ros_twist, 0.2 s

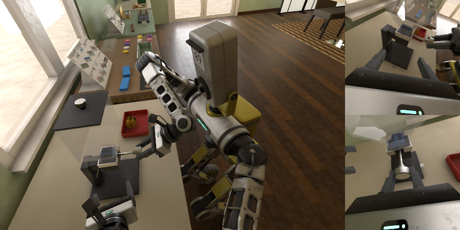R 392 24 165, 82 -23 -53, -26 -96 0, 38. L 506 148 187, -1 -90 -43, -100 1 0, 86. Base. Camera 399 444 700, -25 -69 -68, -92 39 -7

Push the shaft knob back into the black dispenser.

right_twist: {linear: {x: 0.048, y: -0.010, z: -0.001}, angular: {x: 0.00, y: 0.00, z: 0.00}}
right_gripper: {position: 0.028}
left_twist: {linear: {x: 0.000, y: 0.000, z: 0.000}, angular: {x: 0.00, y: 0.00, z: 0.00}}
left_gripper: {position: 0.086}
cmd_vel: {linear: {x: 0.000, y: 0.000}, angular: {z: 0.00}}
